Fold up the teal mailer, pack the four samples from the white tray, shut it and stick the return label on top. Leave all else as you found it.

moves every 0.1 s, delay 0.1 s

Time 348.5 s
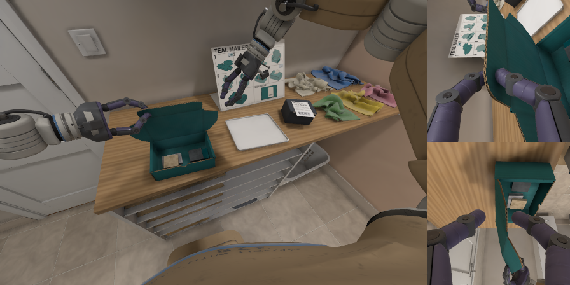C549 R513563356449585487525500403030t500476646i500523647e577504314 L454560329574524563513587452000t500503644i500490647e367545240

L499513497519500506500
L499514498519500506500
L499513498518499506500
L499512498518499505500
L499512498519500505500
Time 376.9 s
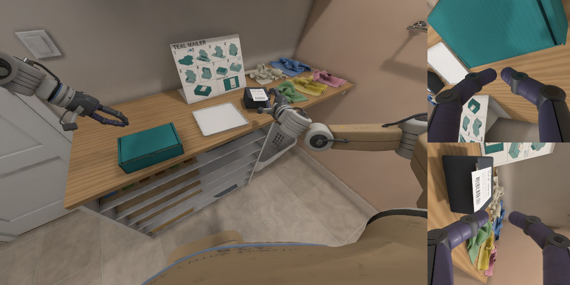C549 R563583388498521598500402521022t500480646i500519647e617552298 L420581345546584528411544514004t500510646i500490647e391515268

hold
hold
hold
hold
hold
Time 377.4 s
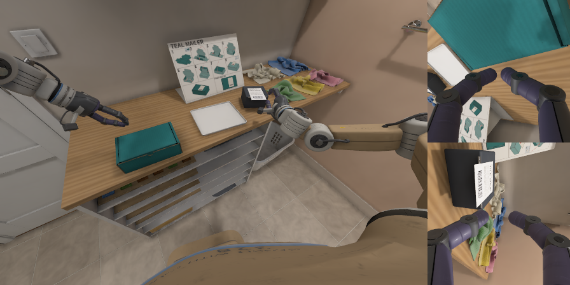C549 R564583387498521598500402521022t500480646i500519647e619551297 L421581345547584528411544514004t500510646i500490647e392514267

hold
R496516507500499500500
R494531515
R495531521
R497520520
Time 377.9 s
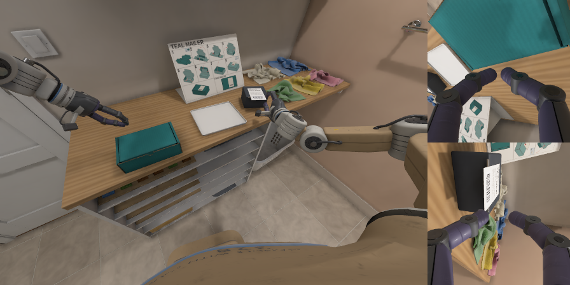C549 R563591391497521598499402521022t500480646i500519647e614556299 L421581345547584528412544514004t500510646i500490647e392514267

R498509513
R499502503500499500500
hold
hold
hold
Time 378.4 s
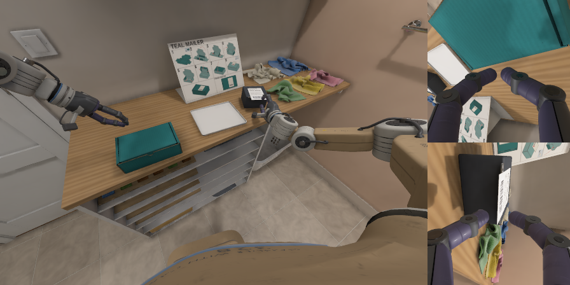C549 R562595396496521598499402521022t500480646i500519647e612557300 L421581345547584528412544514004t500510646i500490647e392514266

hold
R500498499
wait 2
R498500507500501500500
R495501516
R494501518500501500500
R497500514e487501509
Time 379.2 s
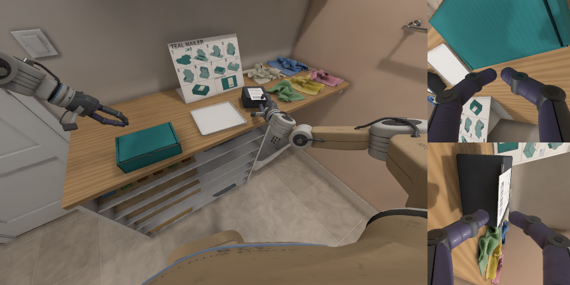C549 R561596401497521598499402521022t500480646i500519647e609559303 L421581345547584528412544514004t500510646i500490647e392514267

R498500512e489500508
R499499512e490500507
R499499507500500500500
L500498498
hold
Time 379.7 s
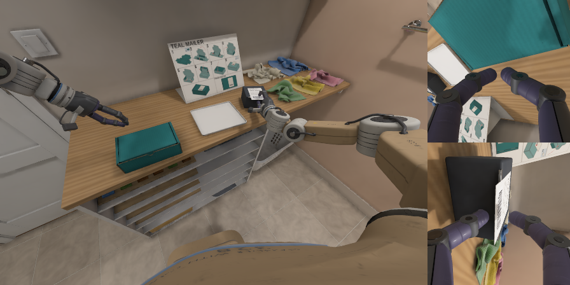C549 R561596407498521598500402521022t500480646i500519647e606558305 L421581345547584528412544514004t500510646i500490647e392514266

hold
Rt500504500i500495500
hold
Rt500504500i500495500
Rt500504500i500495500
Rt500504500i500495500
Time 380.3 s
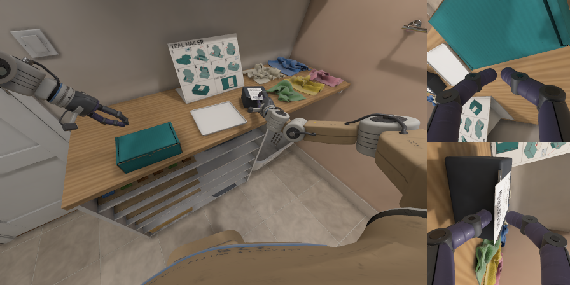C549 R561596407498521598500402521013t500485646i500514647e606558305 L421581345547584528412544514004t500510646i500490647e392514266

Rt500504500i500495500
Rt500504501i500494500
Rt500504501i500494500
Rt500505500i500495500
Rt500503499i500496499
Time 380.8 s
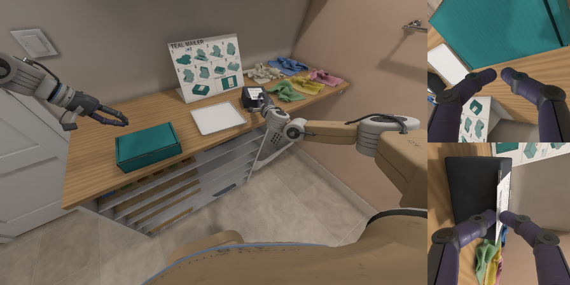C549 R561596407498521598500402521000t500491647i500507647e606558305 L421581345547584528412544514004t500510646i500490647e392514266

Rt500510495i500485492
Rt500517491i500475485
Rt500520488i500470480
R499493496i500471481
R499487494
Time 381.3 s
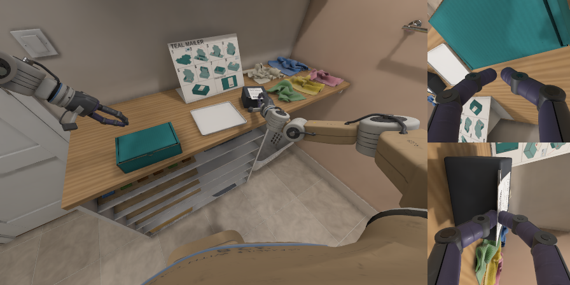C549 R561596407498521598500402521000t500494645i500505646e606558305 L421581345547584528412544514004t500510646i500490647e392514266

R500481491t500519489i500471481
R501475489500500500500
R500470486497500500500
R498465481494500500500
R490464475493499500500
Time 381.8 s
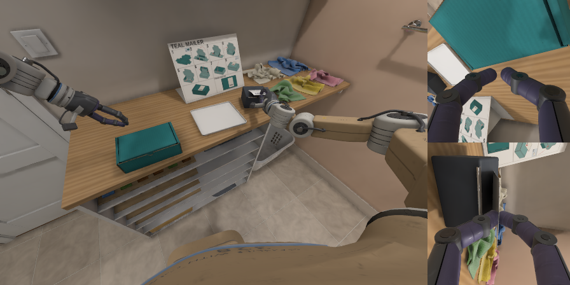C549 R561583401498525597500403525000t500494645i500505646e613552302 L421581345547584528412544514004t500510646i500490647e392514266

R480468471493498499500e504486501
R467479472495496499500e492494508
R457490473497496499500e482502514
R453498475498495500500
R451499475498495500500
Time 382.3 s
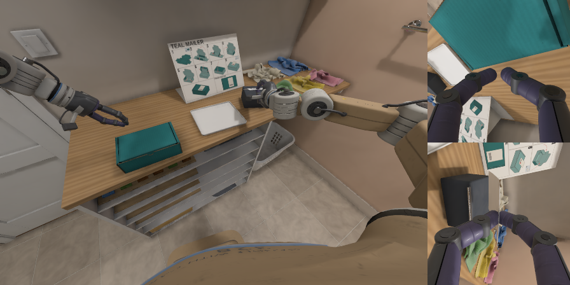C549 R546575389493532594497405532000t500494645i500505646e610550305 L421581345547584528412544514004t500510646i500490647e392514267

R450499474498495499500
R452499474498495499500
R452499474498495500500
R452499473499495500500
R452498474499496500500
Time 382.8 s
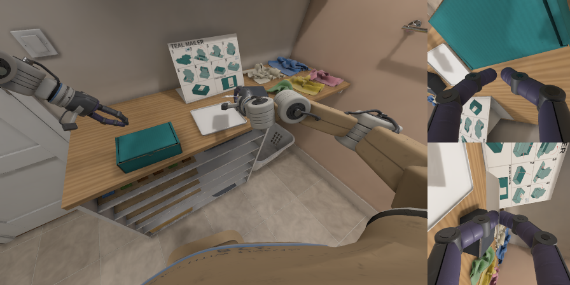C549 R521575376484535592494406535000t500494645i500505646e592563310 L421581345547584528412544514004t500510646i500490647e392514266

R451498474499495499500
R451498474499495499500
R452498474499495500500
R453498474499495500500
R453499474499495500500
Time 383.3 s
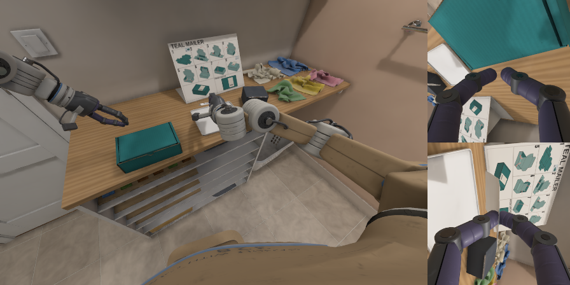C549 R495575364477537590490407536000t500494645i500505646e570569312 L421581345547584528412544514004t500510646i500490647e392514266

R453499474498495500500
R454499475498495500500
R453498474499494500500
R453498474499494500500
R453498474498494500500
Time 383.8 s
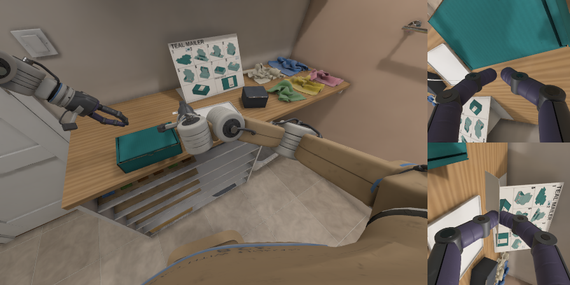C549 R470576351469540586486408537000t500494645i500505646e549566310 L421581345547584528412545514004t500510646i500490647e392514266

R453499474498494500500
R453499474499495500500
R458499476499495500500
R473498484
hold
